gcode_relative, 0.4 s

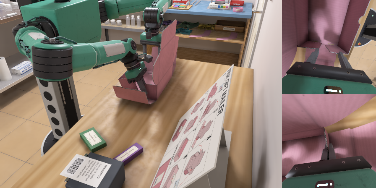R 518 -106 40, 40 2 -92, 3 -100 0, 2. L 460 126 100, 0 0 -100, -100 -2 0, 67. Base. Camera 858 -883 567, -36 76 -54, 91 41 -3

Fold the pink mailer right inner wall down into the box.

T1 G91 G1 X0.0 Y0.0 Z0.0 A0.0 B0.0 C0.0 S0.0
T2 G91 G1 X17.3 Y0.4 Z-6.7
